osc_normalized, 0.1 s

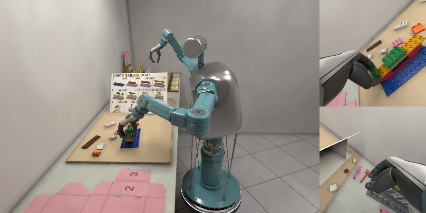R 425 -350 324, 0 0 -100, 99 -14 0, 16, tips 15 31 124, 21 63 125, 4 62 125. L 509 364 72, 3 1 -100, -100 -6 -4, 25, tips 15 -27 124, 21 -67 125, 5 -67 125. Base. Camera 241 1240 617, 10 -91 -40, -100 -8 -5

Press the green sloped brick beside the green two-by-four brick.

[0.000, 0.000, 0.000, 0.000, 0.000, 0.000, 0.66, 0.000, 0.000, 0.000, 0.000, 0.000, 0.000, 0.000, 0.000, 0.000, 0.002, -0.001, 0.026, 0.000, 0.000, 0.000, 0.79, 0.000, 0.000, 0.000, 0.000, 0.000, 0.000, 0.000, 0.000, 0.000, 0.000, 0.000, 0.000]
